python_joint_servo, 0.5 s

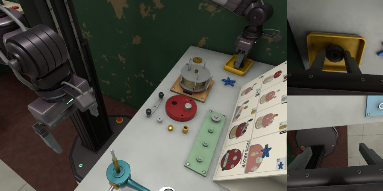R joints -49 -8 9 133 -14 -83 2, 209 -242 138, 0 0 -100, 0 -100 0, 110. L joints 20 19 14 50 -39 -70 6, 496 421 26, -1 0 -100, -19 -98 0, 42. Torso joints 875. Base. Camera 485 -369 489, -39 60 -70, 86 51 -3
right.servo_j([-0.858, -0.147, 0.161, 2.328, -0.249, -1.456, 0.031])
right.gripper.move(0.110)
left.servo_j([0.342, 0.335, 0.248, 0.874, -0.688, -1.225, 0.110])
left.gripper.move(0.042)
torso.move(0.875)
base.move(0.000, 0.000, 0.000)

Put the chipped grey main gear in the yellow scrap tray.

right.servo_j([-0.857, -0.146, 0.160, 2.328, -0.248, -1.456, 0.032])
left.servo_j([0.353, 0.343, 0.221, 0.829, -0.661, -1.184, 0.088])
left.gripper.move(0.057)
